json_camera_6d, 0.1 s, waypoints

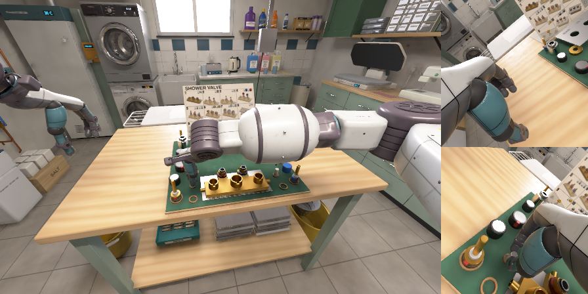R -107 117 608, -2 84 54, -43 -49 76, 3, tips 22 41 153, 24 73 155, 8 55 93. L -412 -22 485, 0 83 55, 0 55 -83, 75, tips 21 -11 154, 30 -105 155, 6 -106 154. Base. Head -10 33. Camera 482, 0 -84 -55
{"right": {"position": [-0.107, 0.117, 0.608], "rotation": [-0.904, 0.218, -0.368, -0.428, -0.493, 0.758], "gripper": 0.003, "thumb": [0.022, 0.041, 0.153], "index": [0.024, 0.073, 0.155], "middle": [0.008, 0.055, 0.093]}, "left": {"position": [-0.412, -0.022, 0.485], "rotation": [1.000, -0.001, -0.006, -0.005, 0.550, -0.835], "gripper": 0.075, "thumb": [0.021, -0.011, 0.154], "index": [0.030, -0.105, 0.155], "middle": [0.006, -0.106, 0.154]}, "base": [0.000, 0.000, 0.000], "head": [-0.173, 0.577]}

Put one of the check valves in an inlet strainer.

{"right": {"position": [-0.107, 0.117, 0.608], "rotation": [-0.904, 0.218, -0.369, -0.428, -0.492, 0.758], "gripper": 0.000, "thumb": [0.022, 0.047, 0.151], "index": [0.025, 0.067, 0.153], "middle": [0.008, 0.054, 0.089]}, "left": {"position": [-0.411, -0.023, 0.485], "rotation": [1.000, -0.008, 0.004, 0.008, 0.550, -0.835], "gripper": 0.074, "thumb": [0.022, -0.010, 0.154], "index": [0.030, -0.106, 0.155], "middle": [0.006, -0.106, 0.154]}, "base": [0.000, 0.000, 0.000], "head": [-0.173, 0.579]}
